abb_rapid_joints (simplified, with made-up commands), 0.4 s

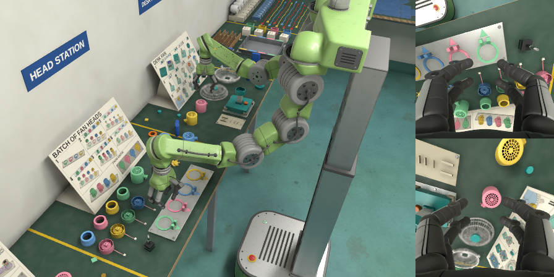R joints 11 31 10 67 128 138 98, 599 -291 151, 0 0 -100, 95 33 0, 53, tips 18 -35 147, 18 35 147, -18 34 147, -18 -35 147. L joints 35 2 42 66 125 141 -15, 450 456 143, 0 0 -100, 27 96 0, 38, tips 18 27 146, 18 -27 147, -18 -27 146, -18 27 146. Torso joints 787. Base. Camera -17 1253 1197, 27 -72 -64, -93 -38 3
T_ROB_R: MoveAbsJ [10.5,30.9,10.0,66.9,127.7,137.8,98.1], v10, fine, tool0;
T_ROB_R: g_MoveTo 53.5;
T_ROB_R: Set_thumb [18.2,-34.5,146.8];
T_ROB_R: Set_index [18.4,34.9,146.8];
T_ROB_R: Set_middle [-18.4,34.5,146.5];
T_ROB_R: Set_ring [-18.4,-34.6,146.9];
T_ROB_L: MoveAbsJ [35.0,1.6,42.1,65.9,125.5,141.0,-15.3], v10, fine, tool0;
T_ROB_L: g_MoveTo 37.7;
T_ROB_L: Set_thumb [18.5,26.8,146.4];
T_ROB_L: Set_index [18.4,-26.9,146.8];
T_ROB_L: Set_middle [-18.4,-27.3,146.4];
T_ROB_L: Set_ring [-18.4,27.1,146.5];
Set_torso [786.9];
Set_base [0.0,0.0,0.0];

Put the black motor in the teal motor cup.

T_ROB_R: MoveAbsJ [10.8,30.8,10.1,67.0,127.9,137.7,97.9], v200, fine, tool0;
T_ROB_R: g_MoveTo 53.3;
T_ROB_R: Set_thumb [18.2,-34.8,146.8];
T_ROB_R: Set_index [18.4,34.5,147.1];
T_ROB_R: Set_middle [-18.4,34.8,146.6];
T_ROB_R: Set_ring [-18.4,-35.0,146.9];
T_ROB_L: MoveAbsJ [34.8,1.1,42.5,66.3,125.1,141.3,-15.4], v200, fine, tool0;
T_ROB_L: g_MoveTo 37.9;
T_ROB_L: Set_thumb [18.5,27.2,146.3];
T_ROB_L: Set_index [18.4,-27.1,146.0];
T_ROB_L: Set_middle [-18.4,-28.0,146.3];
T_ROB_L: Set_ring [-18.4,26.9,146.5];
Set_base [14.5,59.6,0.0];
